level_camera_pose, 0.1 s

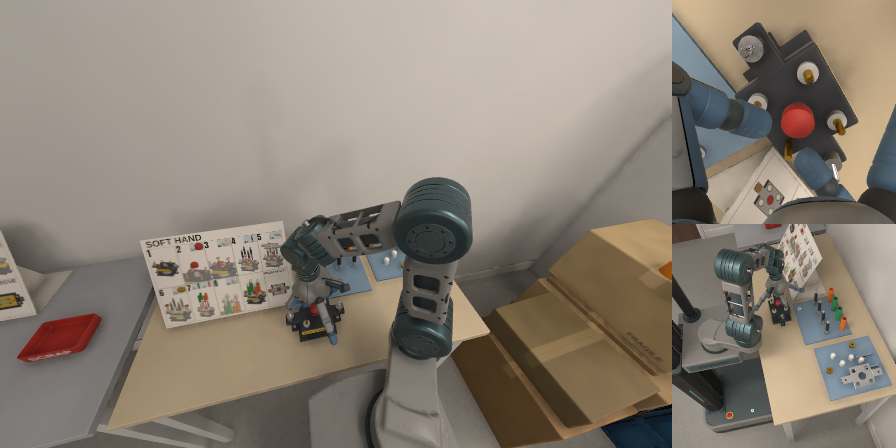R -54 631 348, 9 100 3, -91 9 -40, 31, tips 0 -25 128, 124 0 138, 0 25 128, -124 0 138. Base. Camera 746, 0 67 75, 100 0 0
R486658337509600503409509460031t500500500i500500500m500500500r500500500 B500500500

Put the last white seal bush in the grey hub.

R489658341513599503417512445031t500499500
